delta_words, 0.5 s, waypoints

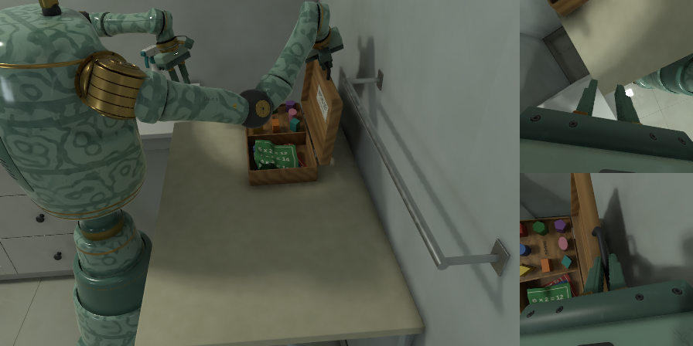R 177 523 1215, 26 81 52, 94 -34 6, 10. L -281 632 1344, 22 97 -6, -60 8 -80, 30. Base. Camera 805, -2 60 80, 100 4 0

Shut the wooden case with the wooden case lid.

R left 2 tipright 1 close 3 L right 0 B500500500
